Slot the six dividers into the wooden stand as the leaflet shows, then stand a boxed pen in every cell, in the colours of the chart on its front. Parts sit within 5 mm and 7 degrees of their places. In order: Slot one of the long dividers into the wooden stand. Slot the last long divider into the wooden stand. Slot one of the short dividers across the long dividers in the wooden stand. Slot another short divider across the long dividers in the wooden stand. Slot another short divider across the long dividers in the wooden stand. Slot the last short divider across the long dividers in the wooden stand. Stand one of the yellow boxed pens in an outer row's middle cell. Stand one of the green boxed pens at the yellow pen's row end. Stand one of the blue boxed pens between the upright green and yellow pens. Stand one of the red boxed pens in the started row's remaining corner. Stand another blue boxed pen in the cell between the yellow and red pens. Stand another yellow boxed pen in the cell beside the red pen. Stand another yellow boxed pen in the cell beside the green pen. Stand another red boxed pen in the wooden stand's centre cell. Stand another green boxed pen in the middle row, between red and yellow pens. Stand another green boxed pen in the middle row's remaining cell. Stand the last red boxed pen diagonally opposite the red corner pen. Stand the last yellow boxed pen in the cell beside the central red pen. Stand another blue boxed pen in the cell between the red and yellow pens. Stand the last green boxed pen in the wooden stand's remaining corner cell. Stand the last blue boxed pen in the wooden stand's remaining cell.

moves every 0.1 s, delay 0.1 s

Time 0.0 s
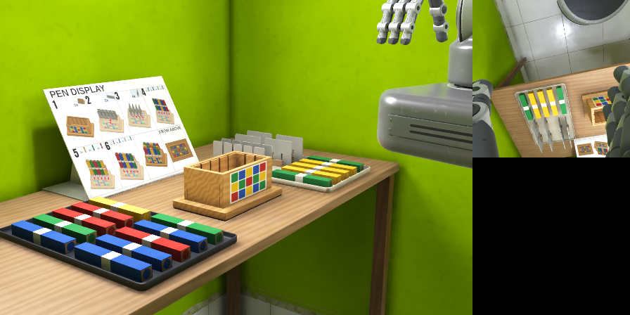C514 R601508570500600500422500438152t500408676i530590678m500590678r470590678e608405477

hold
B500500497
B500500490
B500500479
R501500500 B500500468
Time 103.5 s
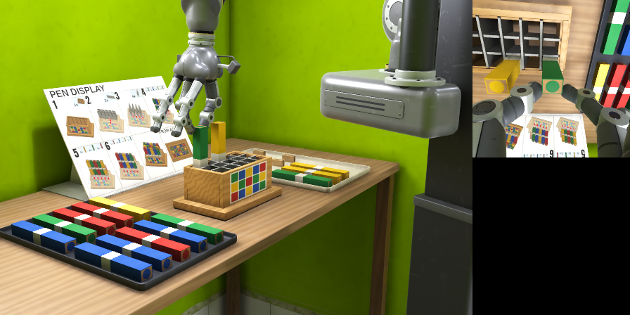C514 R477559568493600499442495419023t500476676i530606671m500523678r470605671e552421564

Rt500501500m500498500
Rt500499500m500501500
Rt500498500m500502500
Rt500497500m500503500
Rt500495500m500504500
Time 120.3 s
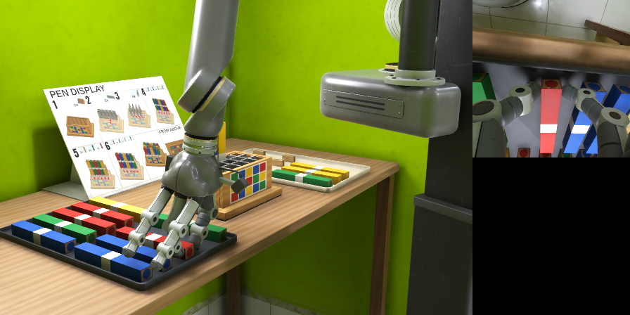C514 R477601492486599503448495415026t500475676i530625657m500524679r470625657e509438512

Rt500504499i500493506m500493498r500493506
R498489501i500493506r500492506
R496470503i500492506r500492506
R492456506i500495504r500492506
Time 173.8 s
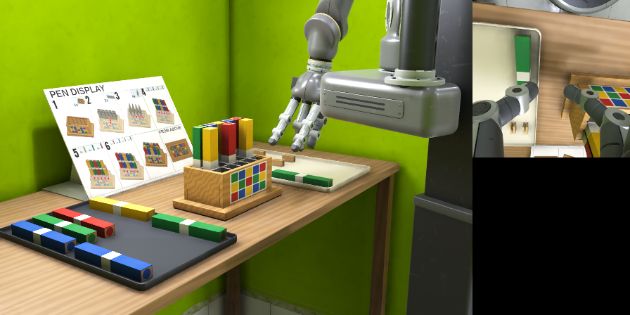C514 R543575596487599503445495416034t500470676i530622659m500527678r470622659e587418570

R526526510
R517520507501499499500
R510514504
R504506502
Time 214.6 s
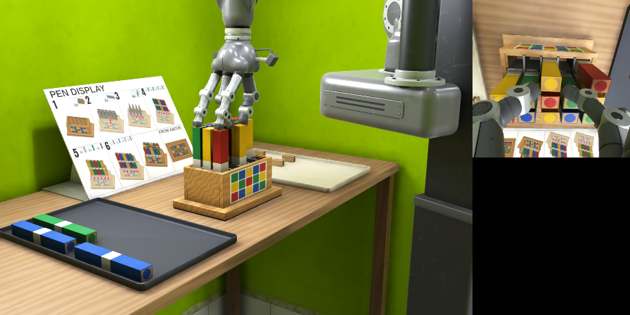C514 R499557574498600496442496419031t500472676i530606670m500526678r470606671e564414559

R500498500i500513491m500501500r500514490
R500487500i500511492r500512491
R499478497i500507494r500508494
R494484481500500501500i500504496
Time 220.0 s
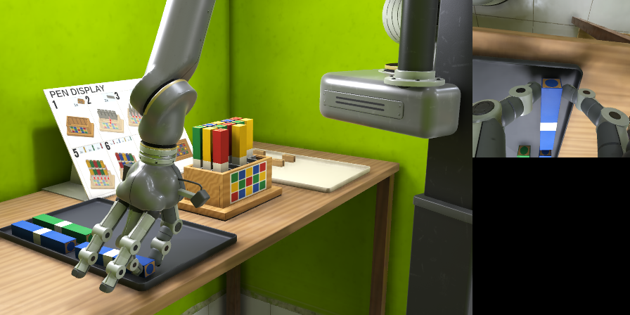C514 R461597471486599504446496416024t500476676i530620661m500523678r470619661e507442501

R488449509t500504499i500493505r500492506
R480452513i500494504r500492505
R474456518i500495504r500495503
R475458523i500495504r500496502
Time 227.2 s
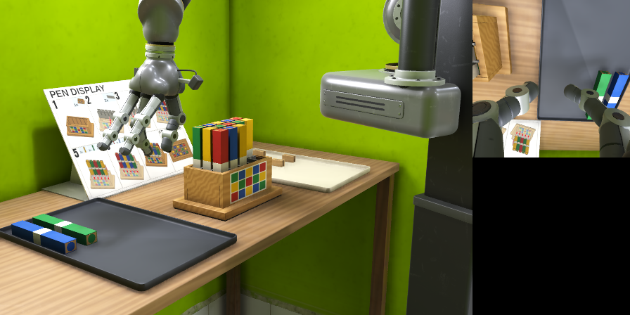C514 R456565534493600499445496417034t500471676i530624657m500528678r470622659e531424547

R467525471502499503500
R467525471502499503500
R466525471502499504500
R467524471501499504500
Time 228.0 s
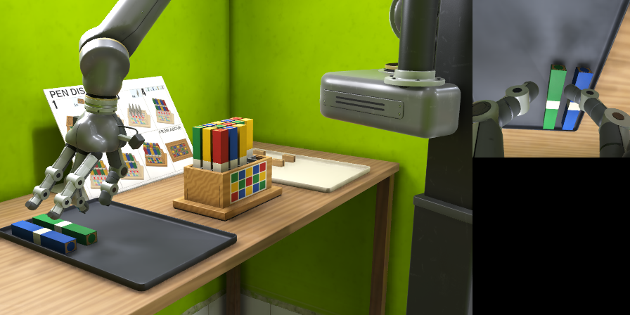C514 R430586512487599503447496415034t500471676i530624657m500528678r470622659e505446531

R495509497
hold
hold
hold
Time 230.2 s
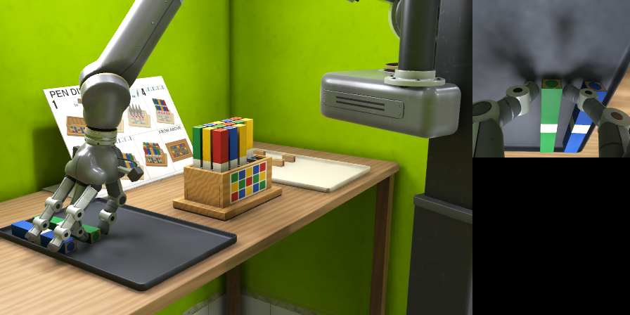C514 R429601512486599503448495415031t500472676i530624657m500526678r470622659e498456529

Rt500502499m500496499
Rt500503498i500495504m500493497r500499500
R500490500i500493506r500497503
R498471501t500505499i500493506m500494498r500496503
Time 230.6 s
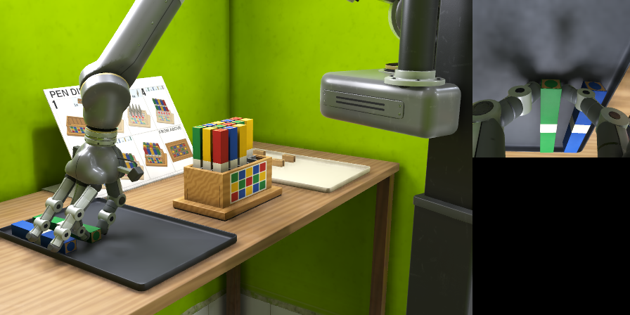C514 R429600512486599503447495415024t500474676i530622659m500522678r470619662e498456529

R497456502i500493506r500497502
R496450504i500492506r500497502
R491449506i500492505r500495504
R484450510r500494504
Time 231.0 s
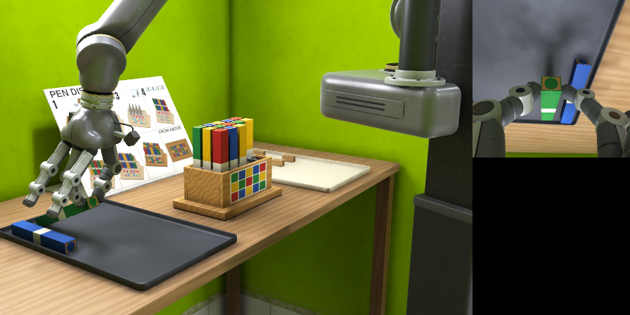C514 R427581513485599503448495415024t500475676i530612667m500522678r470615665e505446531

R484452515i500495503r500497502
R491454519
R507460522499501498500r500498501
R527469521499501497500
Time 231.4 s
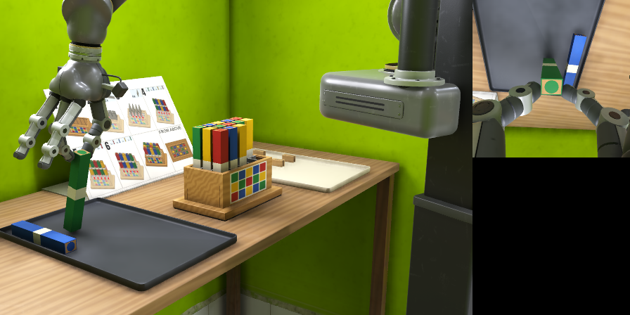C514 R422560520486599503448495415024t500475676i530606670m500522678r470611668e511438535

R541478519498501497500
R547482515498502497500r500497501
R549484515498502496500
R549485514498501496500
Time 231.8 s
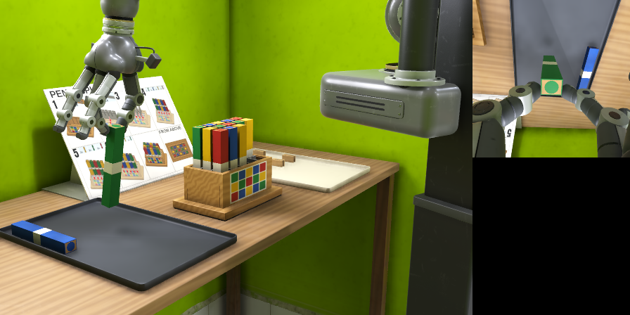C514 R440550528489599501446495416024t500475676i530606671m500522678r470606670e525426540

R550486514498501496500
R550485514498502496500
R550485514498502496500
R550485515
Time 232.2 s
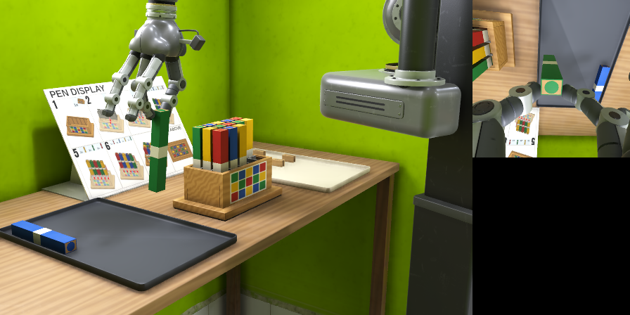C514 R462543534494600498444495418024t500475676i530606671m500522678r470605670e542415541

R549486517498501496500
R548487520498502496500
R545490525498502496500
R543493530
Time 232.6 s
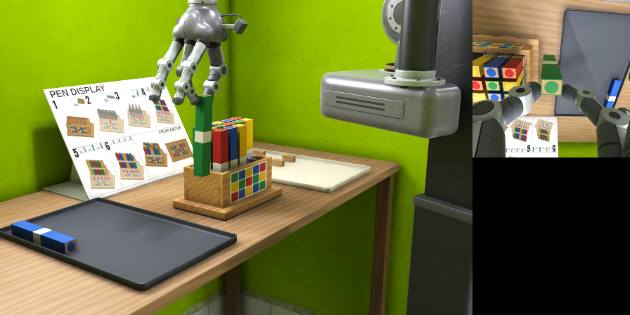C514 R483537542497600496442495419024t500475676i530606671m500522678r470605670e560406536

R539496536
R536498540
R533500543
R531501544
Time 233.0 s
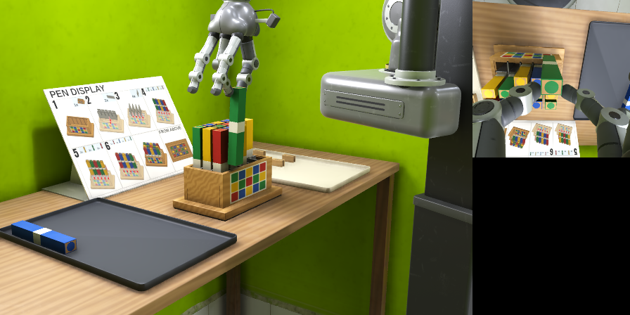C514 R498536556498600495442495419024t500475676i530606671m500522678r470605670e570403531

R530501544
R529500543
R519501539
R505501534
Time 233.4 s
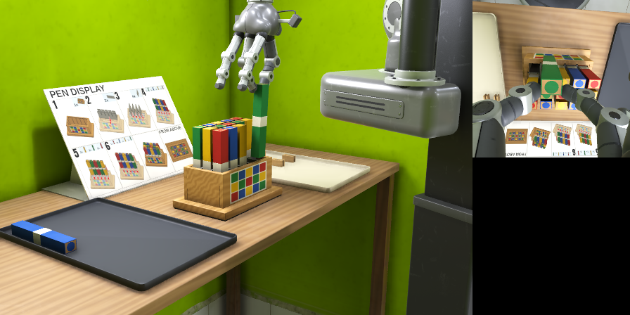C514 R513536577498600494442494419024t500475676i530606671m500522678r470605670e573403533

R495502525
R493501515
R494500507
R497500503
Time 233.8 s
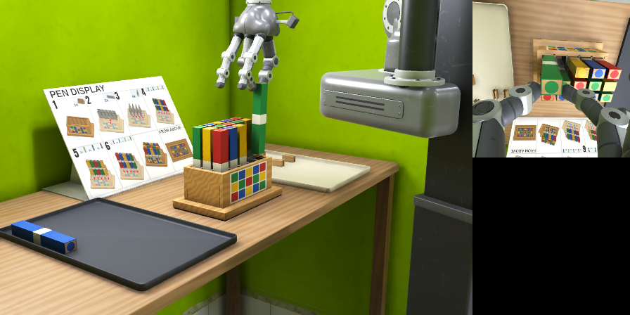C514 R511537587499600494442495419024t500475676i530606671m500522678r470605670e572405541

R498500502
hold
hold
hold
hold
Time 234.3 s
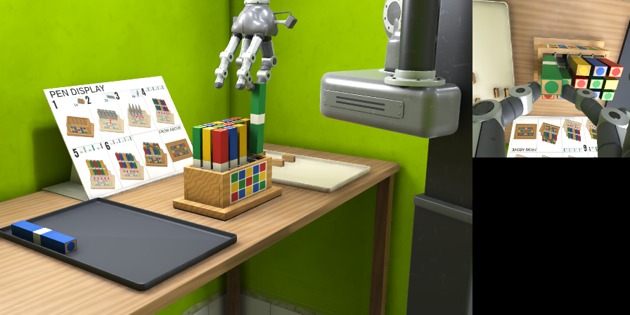C514 R511537588499600495441495419024t500475676i530606671m500522678r470605670e571406542

hold
R501502499
R502504499
R502505499
R501505499
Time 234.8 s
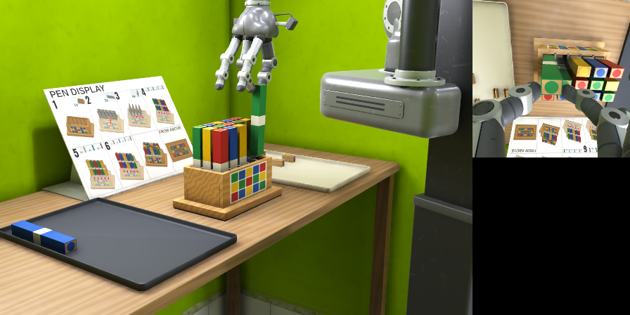C514 R511538587499600495442495419024t500475676i530606671m500522678r470605670e571406542

R499506501
R497508502
R498507501
R501505500
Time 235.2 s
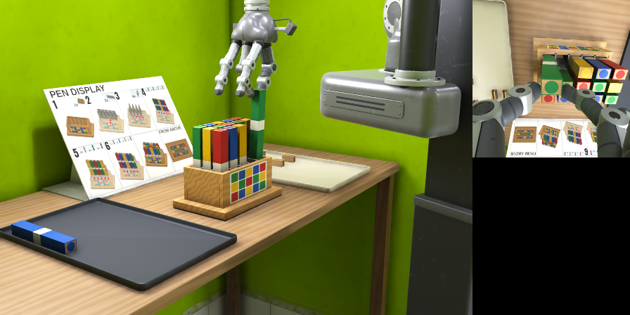C514 R510541588499600495441495419024t500475676i530606671m500522678r470605670e570407545

R502502499
hold
hold
R500509500504500506500
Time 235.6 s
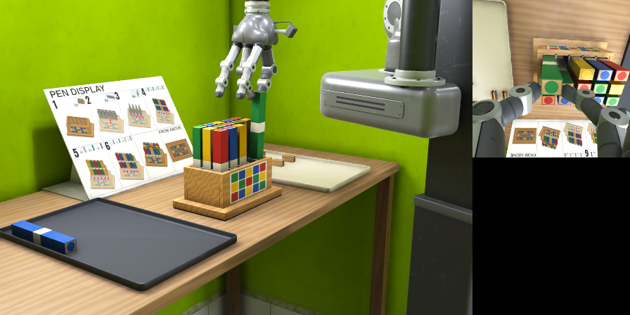C514 R511542588499600495441495419024t500475676i530606671m500522678r470605670e570407545

R501519499509500512500
R502522499511500515500
R501522499511500515500
R501522500511500515500
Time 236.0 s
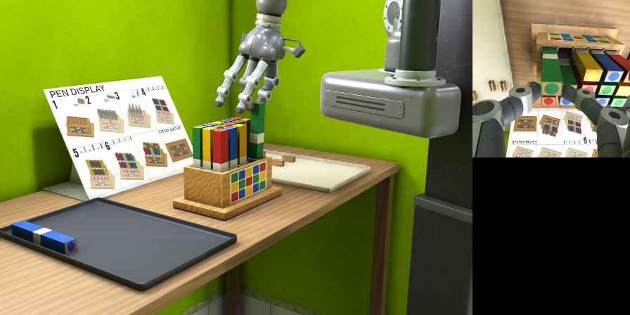C514 R511550588482598507442495419024t500475676i530606671m500522678r470605670e572406543

R501521500510500514500
R502518499506500509500
R501515499
R499509500
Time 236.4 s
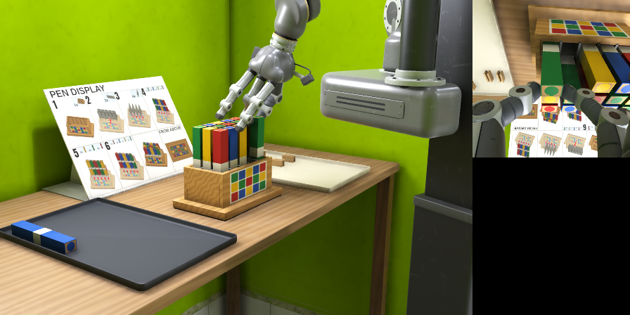C514 R511558588467593518443495418024t500475676i530606671m500522678r470605670e573407548

R500503500501500500500
hold
hold
Rt500504499m500496500
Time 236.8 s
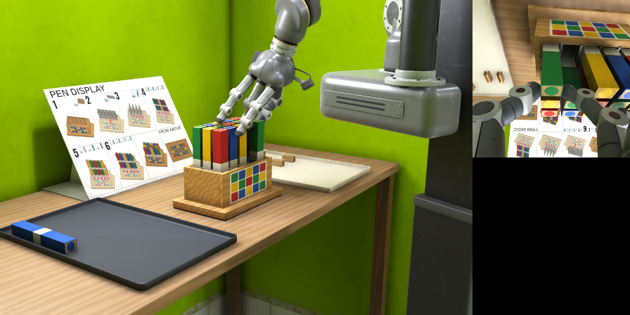C514 R511560588467593519443496418024t500475676i530606671m500522678r470605670e571408549

Rt500501500m500499500
Rt500499500m500501500
Rt500497500m500502499
Rt500496500m500503499
hold
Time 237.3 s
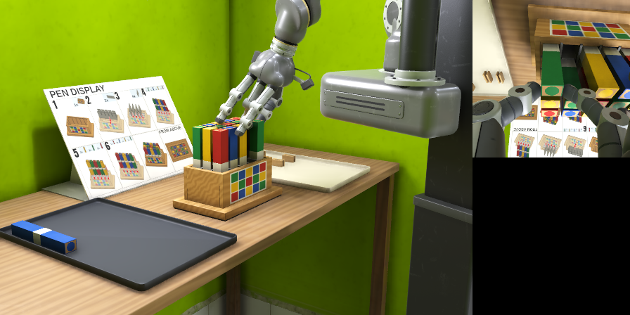C514 R511560588467593519443496418027t500474676i530606671m500524678r470605670e571408549

Ri500506496m500502500r500506496
Ri500512492r500511493
R500498500t500499500i500514490r500512492
R500487500i500511491r500510493
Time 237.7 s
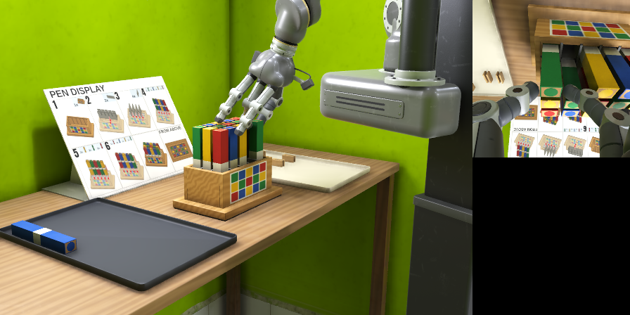C514 R511560588467593519443496418032t500471676i530611667m500526678r470611667e571408549

R498477498i500507494r500508494
R490477490499500499500i500505496m500501501r500506495
R480482481498499498500r500504497
R472491475m500501500
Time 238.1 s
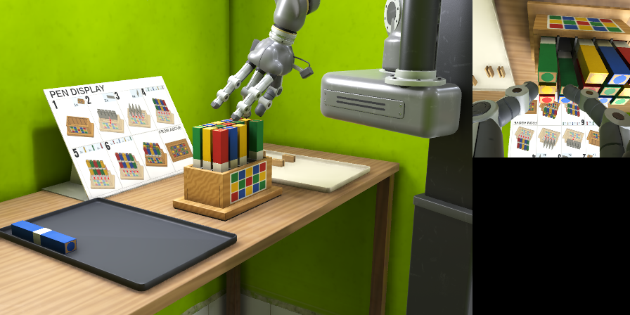C514 R509552586468593518443496418033t500470676i530623658m500527678r470622659e575405541

R471497473499500498500e485500491
R470500471498500498500e485502497
R467500469498499498500e483503500
R464501466498499498500e480503500
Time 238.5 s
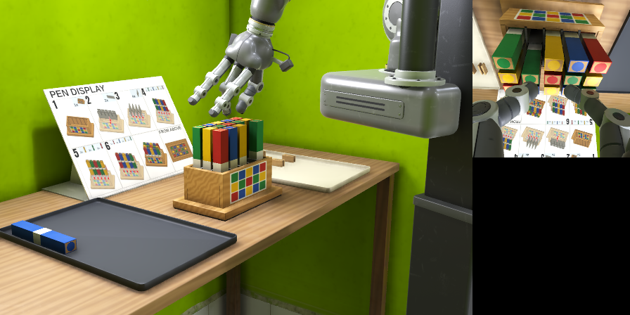C514 R497550574470594516443496418034t500470676i530625657m500528678r470625657e569405536

R465502466e477505499
R465505466498500498500e475506499
R464507466498500498500e471509500
R463510464498499498500e468511500
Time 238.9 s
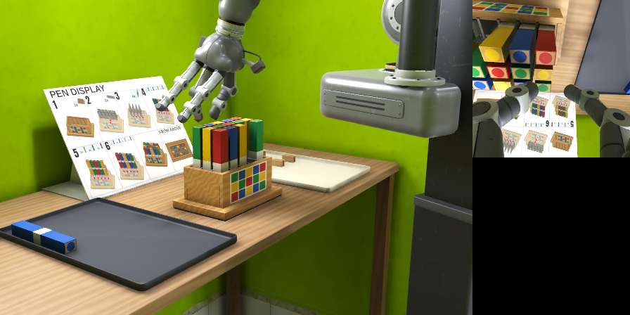C514 R481551559474595514443496418034t500470676i530625657m500528678r470625657e559407535

R464514464498499498500
R465517465498499498500
R465519466498499498500
R465521467
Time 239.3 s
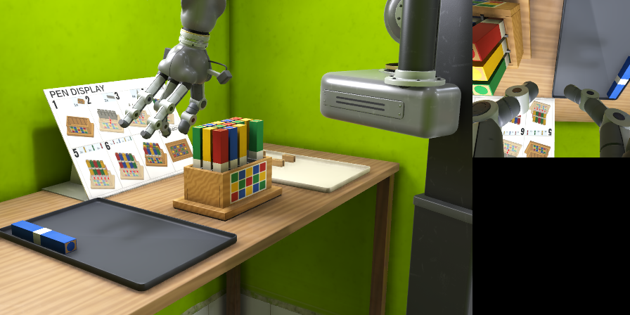C514 R467556545477597511444496417034t500470676i530625657m500528678r470625657e543413535

R466522467498500499500
R466522467498499498500
R466523467498499498500
R466523467
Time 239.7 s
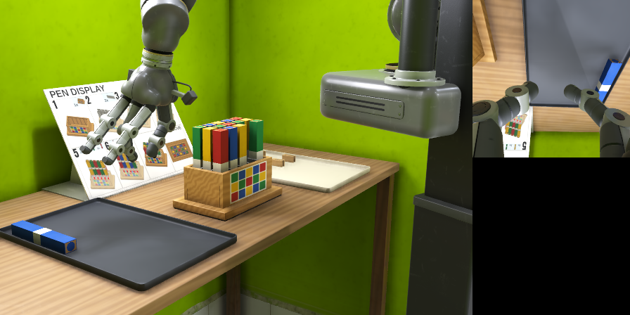C514 R450567528481598508444496417034t500470676i530625657m500528678r470625657e526423532

R466522467498499499500
R466522467498499498500
R466523468498499499500
R467523469498499499500
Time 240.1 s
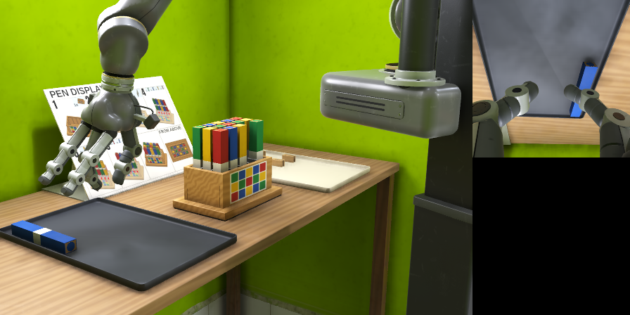C514 R436576515484598506445496417034t500470676i530625657m500528678r470625657e511437528

R473522473
R479520479
R486516486
R491511493
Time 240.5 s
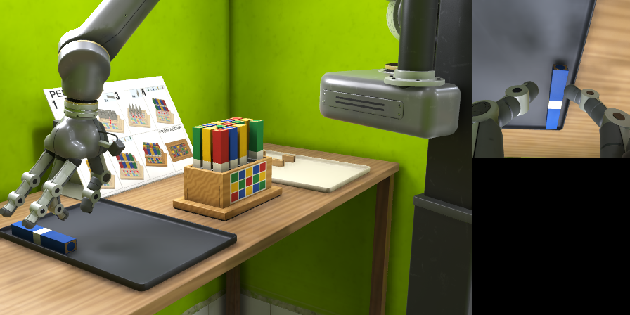C514 R422587501486599504445496416034t500470676i530625657m500528678r470625657e500451522

R496505497
R499501499500500500500
R500499500
hold
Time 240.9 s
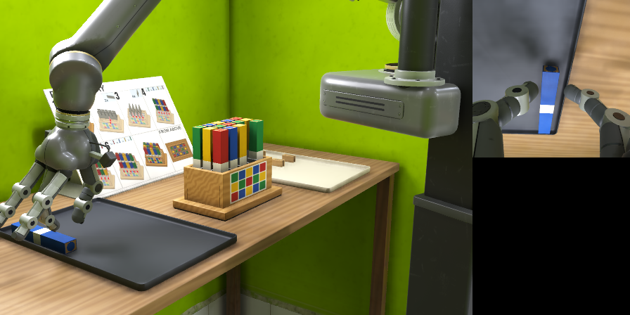C514 R420590499486599504445496416034t500470676i530625657m500528678r470625657e498455520

R500501501t500501500
R500510500t500504499i500498501m500495499r500499501
R501519500t500501500i500500499m500498500r500500499
R501518500t500504499i500500501m500496499r500499500
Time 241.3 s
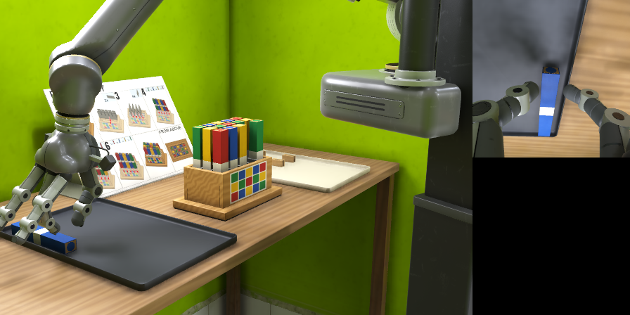C514 R420593499486599504445496417030t500472676i530623658m500526678r470624658e498456520

R501511501t500499500i500502499m500501501r500502498
R503505504t500499500
R505501507r500505496
Rr500504496
